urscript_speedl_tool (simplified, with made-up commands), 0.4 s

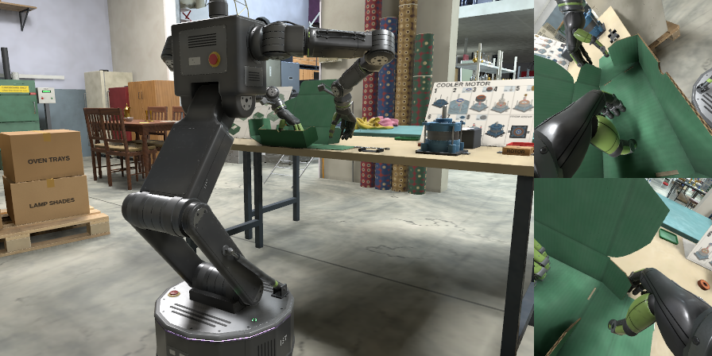R 286 140 1718, -28 95 11, 64 10 76, 65, tips 15 7 124, 21 87 125, 4 87 125, -12 88 122, -28 89 109. L 96 169 1834, -4 100 4, -85 -6 52, 56, tips 15 -11 125, 21 -83 125, 3 -82 125, -13 -83 122, -28 -85 109. Base. Camera 968, 0 18 98, 100 1 0

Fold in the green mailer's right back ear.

right: speedl(in_tool([0.070, -0.062, 0.004, -0.21, 0.13, -0.02]), a=5)
right: rq_move(83)
right: set_thumb([0.000, 0.000, 0.000])
right: set_index([0.000, 0.000, 0.000])
right: set_middle([0.000, 0.000, 0.000])
right: set_ring([0.000, 0.000, 0.000])
right: set_little([0.000, 0.000, 0.000])
left: speedl(in_tool([0.000, 0.000, 0.000, 0.00, 0.00, 0.00]), a=5)
left: rq_move(89)
left: set_thumb([0.000, 0.000, 0.000])
left: set_index([-0.001, 0.003, 0.002])
left: set_middle([0.000, 0.000, 0.000])
left: set_ring([0.000, 0.000, 0.000])
left: set_little([0.000, 0.000, 0.000])
set_base([0.000, 0.000, 0.000])
